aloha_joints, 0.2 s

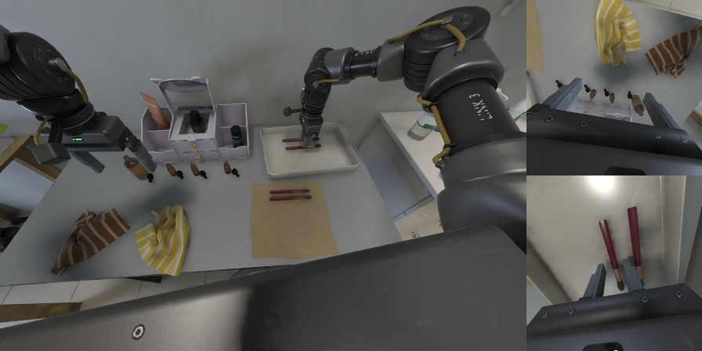R joints 103 25 -125 79 -63 17 60, 605 -278 45, 0 0 -100, 100 -8 0, 32. L joints 134 37 -116 127 -71 29 -12, 419 252 241, 0 1 -100, 17 99 0, 110. Torso joints 624. Base. Head -11 55. Camera 120 -13 558, 56 -11 -82, -19 -98 0
[2.333, 0.642, -2.020, 2.223, -1.242, 0.497, -0.216, 1.00, 1.796, 0.438, -2.186, 1.386, -1.096, 0.291, 1.039, 0.29, 0.624, 0.000, 0.000, 0.000, -0.189, 0.967]

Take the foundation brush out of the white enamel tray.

[2.334, 0.643, -2.020, 2.225, -1.242, 0.497, -0.216, 1.00, 1.767, 0.435, -2.187, 1.375, -1.080, 0.272, 1.037, 0.26, 0.624, 0.000, 0.000, 0.000, -0.189, 0.967]
